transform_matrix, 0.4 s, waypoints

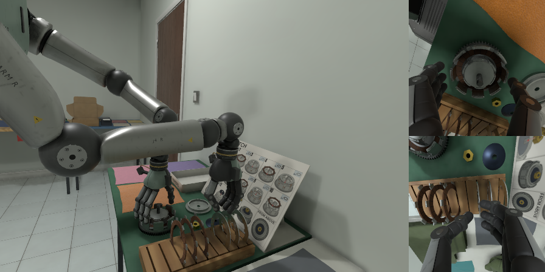R 614 -200 147, -1 1 -100, 100 1 -1, 13, tips 0 -16 145, 23 14 147, 0 15 147, -23 14 146. L 478 -11 64, 0 2 -100, 88 48 1, 119, tips 0 70 145, 23 -67 146, 0 -66 147, -23 -67 147. Base. Camera 296 -658 458, 46 86 -19, 89 -46 7
right matrix: -0.006 1.000 -0.007 0.614 1.000 0.006 0.005 -0.200 0.005 -0.007 -1.000 0.147; gripper: 0.013; thumb: 0.000 -0.016 0.145; index: 0.023 0.014 0.147; middle: 0.000 0.015 0.147; ring: -0.023 0.014 0.146
left matrix: -0.479 0.878 -0.002 0.478 0.878 0.479 0.016 -0.011 0.015 0.006 -1.000 0.064; gripper: 0.119; thumb: 0.000 0.070 0.145; index: 0.023 -0.067 0.146; middle: 0.000 -0.066 0.147; ring: -0.023 -0.067 0.147
base: 0.000 0.000 0.000

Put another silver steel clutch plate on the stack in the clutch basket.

right matrix: -0.006 1.000 -0.007 0.616 1.000 0.006 0.005 -0.199 0.005 -0.007 -1.000 0.146; thumb: 0.000 -0.015 0.144
left matrix: -0.479 0.878 -0.002 0.477 0.878 0.479 0.016 -0.010 0.015 0.006 -1.000 0.086; gripper: 0.126; thumb: 0.000 0.075 0.145; index: 0.023 -0.072 0.147; middle: 0.000 -0.074 0.147; ring: -0.023 -0.074 0.147
